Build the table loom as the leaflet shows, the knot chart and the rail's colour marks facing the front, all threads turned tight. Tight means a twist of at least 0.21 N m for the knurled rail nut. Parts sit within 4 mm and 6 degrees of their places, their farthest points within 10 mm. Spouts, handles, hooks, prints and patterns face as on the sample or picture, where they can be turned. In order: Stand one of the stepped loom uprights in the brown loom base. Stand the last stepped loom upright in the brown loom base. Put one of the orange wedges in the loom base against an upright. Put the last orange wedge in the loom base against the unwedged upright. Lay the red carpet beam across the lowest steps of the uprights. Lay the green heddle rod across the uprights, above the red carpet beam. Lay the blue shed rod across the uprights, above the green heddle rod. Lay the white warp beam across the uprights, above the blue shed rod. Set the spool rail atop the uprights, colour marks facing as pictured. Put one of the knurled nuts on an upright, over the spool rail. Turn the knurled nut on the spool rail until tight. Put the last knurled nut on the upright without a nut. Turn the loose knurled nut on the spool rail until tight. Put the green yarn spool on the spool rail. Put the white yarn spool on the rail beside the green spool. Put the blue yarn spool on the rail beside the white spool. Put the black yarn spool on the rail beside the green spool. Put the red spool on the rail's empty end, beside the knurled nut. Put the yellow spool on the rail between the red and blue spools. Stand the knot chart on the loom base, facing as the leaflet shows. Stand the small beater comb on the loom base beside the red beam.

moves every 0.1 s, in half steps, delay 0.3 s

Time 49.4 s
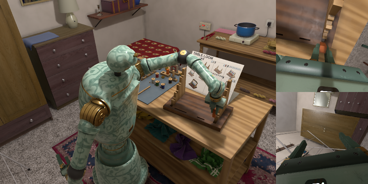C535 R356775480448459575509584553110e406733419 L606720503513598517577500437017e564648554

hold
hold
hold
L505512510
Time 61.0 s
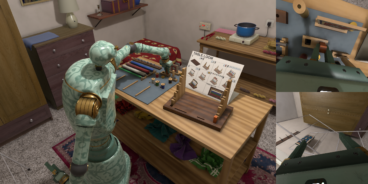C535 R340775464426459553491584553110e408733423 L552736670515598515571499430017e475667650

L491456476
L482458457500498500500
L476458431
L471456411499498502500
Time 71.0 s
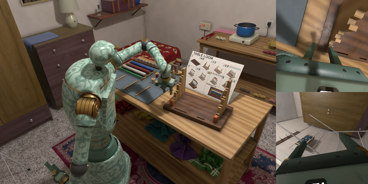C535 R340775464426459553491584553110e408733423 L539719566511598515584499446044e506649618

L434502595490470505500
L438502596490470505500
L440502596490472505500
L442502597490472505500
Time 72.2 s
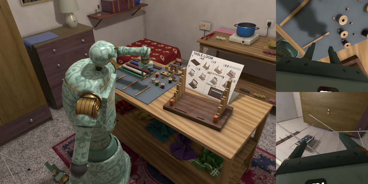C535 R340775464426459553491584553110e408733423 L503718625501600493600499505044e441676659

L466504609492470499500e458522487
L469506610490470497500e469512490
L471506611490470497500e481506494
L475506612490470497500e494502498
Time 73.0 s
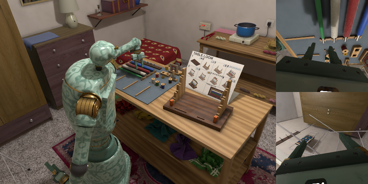C535 R340775464426459553491584553110e408733423 L490719669510597479589500545044e421689654

L490514612494472494500e550476516
L494518599495474494500e548466515
L497520583497478495500
L498522558499486497500
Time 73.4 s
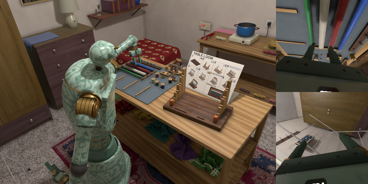C535 R340775464426459553491584553110e408733423 L486721692519595475578500562044e426689655

L499522535
L498516518
hold
hold
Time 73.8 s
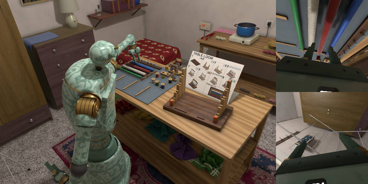C535 R340775464426459553491584553110e408733423 L486725706525593474570501571044e436683658

hold
L502522501
L502540501501500498500
L500554500
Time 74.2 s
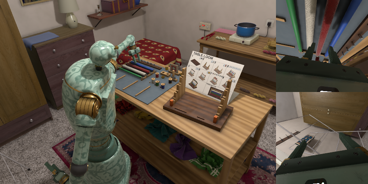C535 R340775464426459553491584553110e408733423 L486726708525594475570501571044e438682658

L500556500e497500501
L499552502
L499546502
L501536503
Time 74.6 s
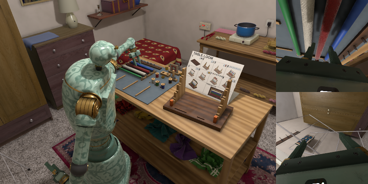C535 R340775464426459553491584553110e408733423 L486734707525593475570500571044e438684657

L499526502
L499514502
hold
L501504503
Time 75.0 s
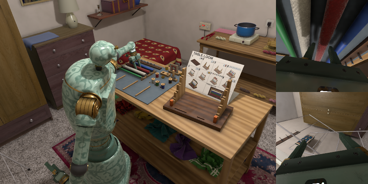C535 R340775464426459553491584553110e408733423 L486742707525593475570500571044e439685657

L501504503500500500460
L502502501500500500460
L500502500500500500470
hold
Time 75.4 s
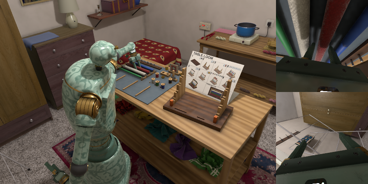C535 R340775464426459553491584553110e408733423 L486744707525593475570500571044e439685657

hold
L501502503
hold
hold
hold
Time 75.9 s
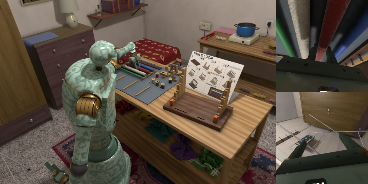C535 R340775464426459553491584553110e408733423 L486744707525593475570500571029e439686657

hold
hold
L501502503
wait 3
L501480503
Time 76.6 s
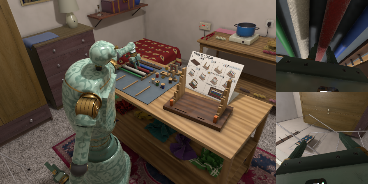C535 R340775464426459553491584553110e408733423 L486744707525593475570500571029e439685657

L501460503
L503450499
L500450494
L501456477
L499462458
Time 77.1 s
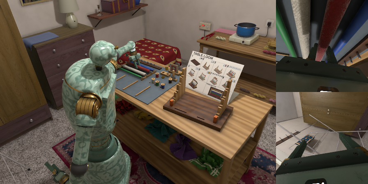C535 R340775464426459553491584553110e408733423 L486739708525594475570500571029e438684658

L499460430
L499456410498500499500e429512486
L502456396e434510483
L507458391496498501500e444500484
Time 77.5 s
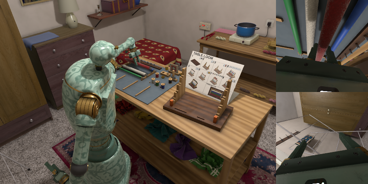C535 R340775464426459553491584553110e408733423 L486730703525594476570499572029e431684657

L512462388
L514464389
L519466388496500499500e474480496
L520468389e488486498
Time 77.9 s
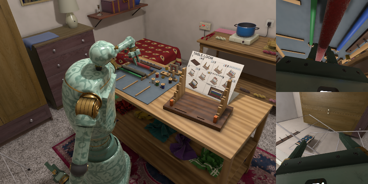C535 R340775464426459553491584553110e408733423 L486720684526594477569499573029e417687654

L525470388498498499500e497482503
L529472389e510474509
L533476389e524472516
L535476389496500501500e536472518
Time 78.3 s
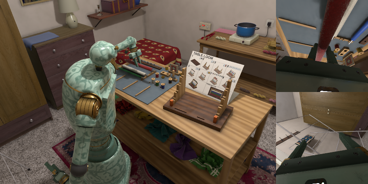C535 R340775464426459553491584553110e408733423 L490712661526594477568499573029e411684652

L539478391e550470520
L540480393498498499500e562468522
L546482393e577466522
L548484394498498499500e592464521
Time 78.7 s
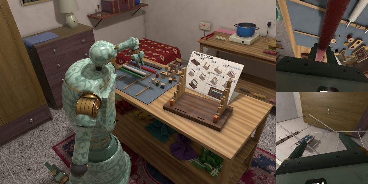C535 R340775464426459553491584553110e408733423 L496706639526594477567499574029e414680654

L552486395e606462515
L555488398e615460507
L559490399498498499500
L562492398
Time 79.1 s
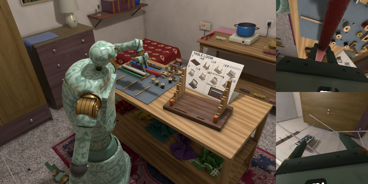C535 R340775464426459553491584553110e408733423 L505701617526594478566499575029e429673658

L565494401
L568498404
L571500407501498498500
L575504408
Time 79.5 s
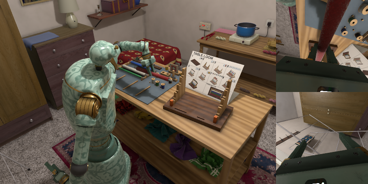C535 R340775464426459553491584553110e408733423 L517699596526594478565500576029e454665658

L577506409498498499500
L580508414498498499500e593478431
L581512417e584478426
L584516420501498498500
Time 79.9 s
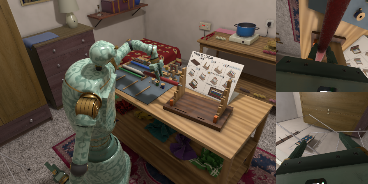C535 R340775464426459553491584553110e408733423 L532698577526594479564499576029e479659648

L587520423
L588524427499498497500
L587530431
L585534437499498496500
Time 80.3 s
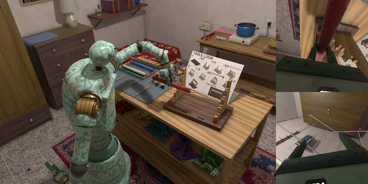C535 R340775464426459553491584553110e408733423 L546700562526594478564500577029e497657633

L580538446
L573540454501498498500
L564544464501498498500
L553546473
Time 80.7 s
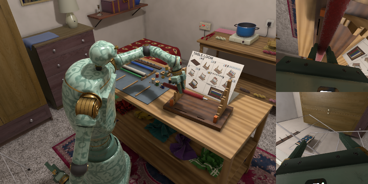C535 R340775464426459553491584553110e408733423 L566706545526594478563500578029e509660615

L540546481499498496500
L529544488
L519538493
L511528497
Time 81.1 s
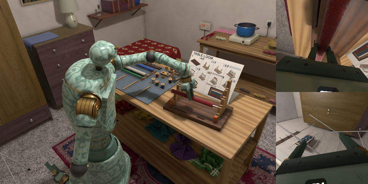C535 R340775464426459553491584553110e408733423 L579716537526594479562500578029e515666600

L504516499
hold
hold
hold
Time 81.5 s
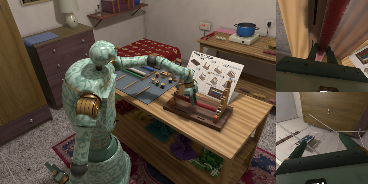C535 R340775464426459553491584553110e408733423 L583723535528594479562500579029e516671596

hold
hold
L498500499
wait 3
L500512500
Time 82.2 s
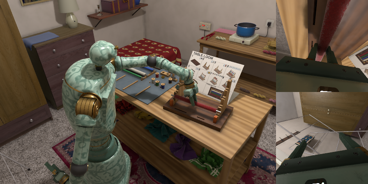C535 R340775464426459553491584553110e408733423 L584724535528594479562499579029e516671596

L500524500
L500528500
L500524500
L498520499
L498520499
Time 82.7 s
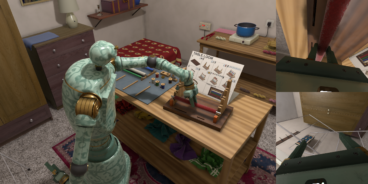C535 R340775464426459553491584553110e408733423 L584727535528594479561500579029e516672595

L497518501
L499516502
hold
hold
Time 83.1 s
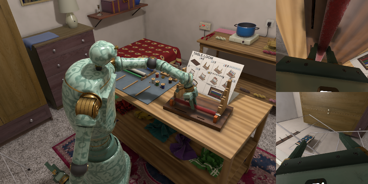C535 R340775464426459553491584553110e408733423 L584731535528594479562499579029e516675595

hold
hold
L498504499500500500513
hold
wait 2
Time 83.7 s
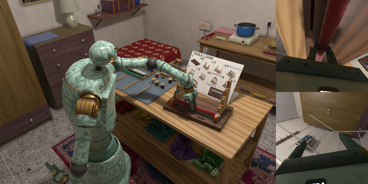C535 R340775464426459553491584553110e408733423 L584733535528594479562499579029e516676595

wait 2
L500478500
L500456500e503462503
L498440499
L494440500
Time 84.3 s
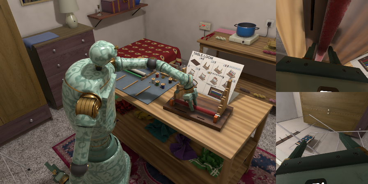C535 R340775464426459553491584553110e408733423 L583733535528594479562499579042e516676595

L480444502
L465450506498502499500
L450454513
L442458526498502499500
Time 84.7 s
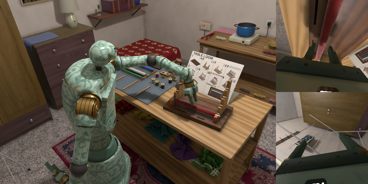C535 R340775464426459553491584553110e408733423 L583720535528594479561499579042e516670596

L434464538499502497500
L428470549499502497490
L422476561498502499500
L421480571496502499500
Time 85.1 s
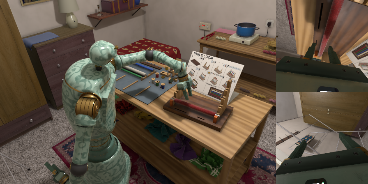C535 R340775464426459553491584553110e408733423 L572711539529593477562499578042e513664606

L420486580
L419490583497502497500
L422492587
L425496590496502499500
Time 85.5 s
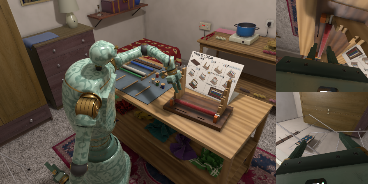C535 R340775464426459553491584553110e408733423 L556705552531592475563499577032e504661624

L427500592496502499500
L428502595499502497500
L430504595499502497500
L432508596496502499500
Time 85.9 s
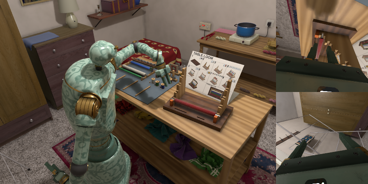C535 R340775464426459553491584553110e408733423 L540703570533590473564499577032e487662643

L434510597496502499500
L436510597497502497500e362518526
L437510600499502497500e364526512
L437512600499502497500
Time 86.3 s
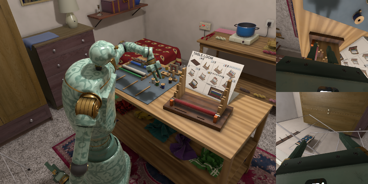C535 R340775464426459553491584553110e408733423 L526704589535589470565500576032e461665656

L439514600497502497500
L441516601497502497500e390526478
L443518601497502497500e404528472
L443520601499502497500e417524470
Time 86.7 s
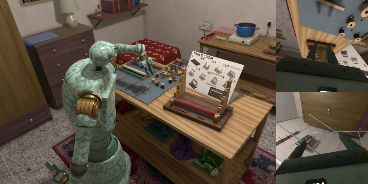C535 R340775464426459553491584553110e408733423 L512705609537587468566499575032e432670659

L442520603499502497500e430520469
L443520601499502497500e444516472
L444522604499502497500e459514477
L446524605499502497500e472508483
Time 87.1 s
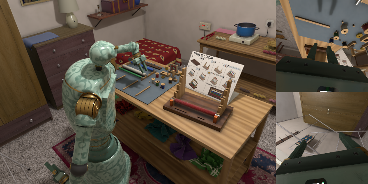C535 R340775464426459553491584553110e408733423 L500708630539586466567499574032e411676653

L446524605497502497500e481506488
L446526605e488506492
L448530603499500497500
L449532601499502497500
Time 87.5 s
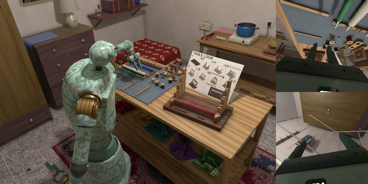C535 R340775464426459553491584553110e408733423 L489712651540584463569499573032e401680648

L457532591499502497500
L463532578e521498513
L474530555500500500500e520506510
L485524533e513504506
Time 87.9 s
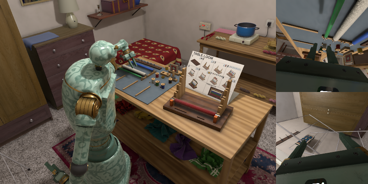C535 R340775464426459553491584553110e408733423 L478718671541582460570499572032e400682647

L495514517
hold
L499504502
hold
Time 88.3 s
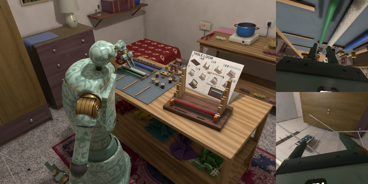C535 R340775464426459553491584553110e408733423 L473723681542581459570500571032e404684649

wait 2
L500522500
L499540497
L498552499
L500556500
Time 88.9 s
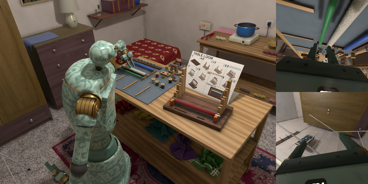C535 R340775464426459553491584553110e408733423 L473723682542582460570499571032e404684649

L500554500
L500548500
L500536500e504518495
L499526502
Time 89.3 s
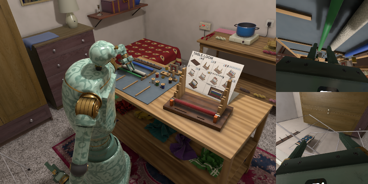C535 R340775464426459553491584553110e408733423 L473734681542581460570500571032e405688648

L499514502
L500508500
hold
hold
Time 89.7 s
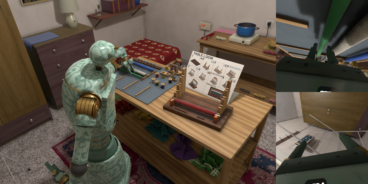C535 R340775464426459553491584553110e408733423 L473741681542581460570500571032e406693647

hold
L499502502500500500468
hold
L500502500
hold
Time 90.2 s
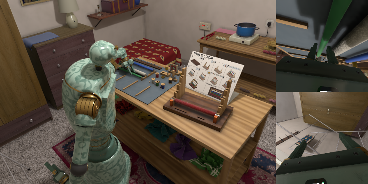C535 R340775464426459553491584553110e408733423 L473741681542582460570500571032e406693647

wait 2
L500480500
L500460500
L501450498
L502450492
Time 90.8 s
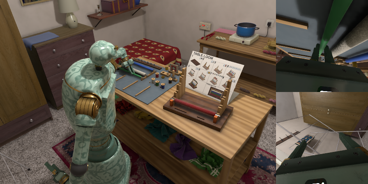C535 R340775464426459553491584553110e408733423 L473741681542581460570500571017e406693647

L507454477
L515458459
L526456437498498499500e475486492
L538454420
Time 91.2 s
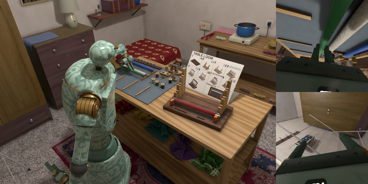C535 R340775464426459553491584553110e408733423 L473731681542582460570499572017e404688648

L544456407
L548458402498498499500e490480499
L552462403e501484504
L554466404e510488509
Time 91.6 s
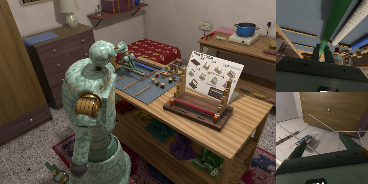C535 R340775464426459553491584553110e408733423 L479722669542582461569499572017e400685646

L558470403e524486518
L560470402500498500500e535482523
L562472404
L561476406498498499500
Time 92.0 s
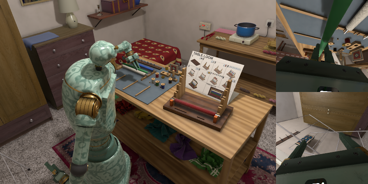C535 R340775464426459553491584553110e408733423 L489713649542582461568500573017e399682647

L566478405
L567480406499498497500e584476533
L569482407e597476531
L571484409501498498500e609472526
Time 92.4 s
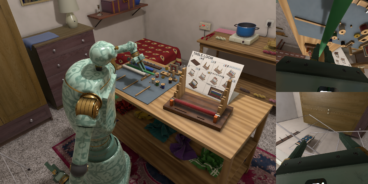C535 R340775464426459553491584553110e408733423 L502707629543582462567500574017e408678652

L573486410500498500500e620468519
L575488410
L577490409500498500500
L578492411
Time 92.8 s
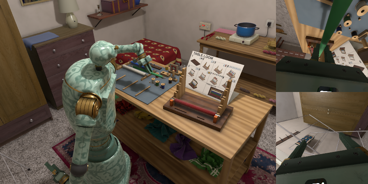C535 R340775464426459553491584553110e408733423 L516703610544582462566499575017e427673658

L582494415501498498500
L583494415499498497500
L583498415499496497500e618470453
L585500418
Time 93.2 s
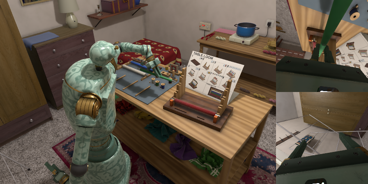C535 R340775464426459553491584553110e408733423 L531700591543582463565500576017e453666658

L586500420
L588504421501498498500
L590506421
L591508424501496498500
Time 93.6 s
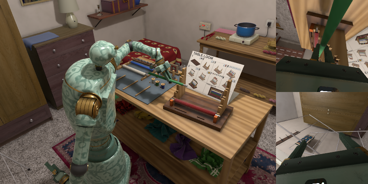C535 R340775464426459553491584553110e408733423 L548699574544582463564500577017e478661649

L592512426
L594516429e569494408
L595520431501498498500
L594524435501496496500
